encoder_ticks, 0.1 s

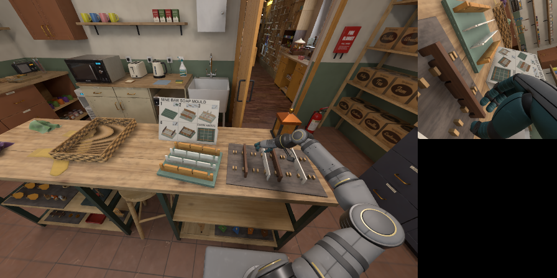R joints 67 73 91 80 -41 57 -80, 589 -75 128, 43 -2 -90, 22 97 8, 25, tips 12 20 104, 18 58 105, 3 58 105. Torso joints 522. Base. Head 5 39. Camera 25 165 646, 78 6 -63, 8 -100 0
2813,2875,3085,2955,1577,2696,1138,25,12,20,104,18,58,105,3,58,105,522,0,0,2048,2100,2491

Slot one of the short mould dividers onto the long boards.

2790,2924,3095,2858,1556,2772,981,25,12,20,104,18,58,105,3,58,105,522,0,0,2048,2098,2491
